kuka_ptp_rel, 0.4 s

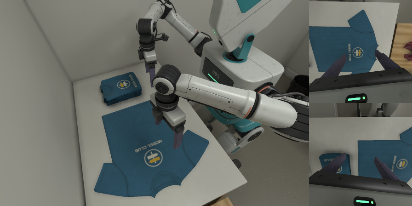R joints 138 38 -112 101 -53 94 -115, 404 -180 196, 0 0 -100, 16 99 0, 111. L joints 135 28 -116 82 -51 94 -124, 471 163 209, 0 0 -100, -16 99 0, 111. Torso joints 193. Base. Camera 610 458 747, -21 -63 -75, -92 38 -6

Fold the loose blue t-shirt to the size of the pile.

R: PTP_REL {A1 0.25, A2 -0.29, A3 -4.02, A4 1.95, A5 -0.47, A6 -4.18, A7 12.23}
R: GRIP(92.9)
L: PTP_REL {A1 0.60, A2 3.34, A3 -3.07, A4 5.84, A5 -0.89, A6 -3.90, A7 12.49}
L: GRIP(92.8)
SET_torso({t1 -1.2})
